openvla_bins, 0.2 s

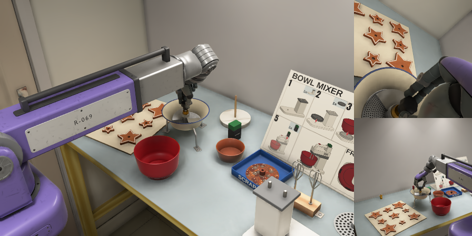R 27 -52 1313, 5 83 56, -42 -49 76, 19, tips 15 30 122, 23 65 123, 6 65 123, -8 29 64, -17 31 56. Base. Camera 1683, -5 -83 -56

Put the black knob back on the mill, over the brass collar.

128 129 130 128 128 128 12 128 128 128 128 128 128 128 128 128 128 128 128 128 128 128 128 128 128
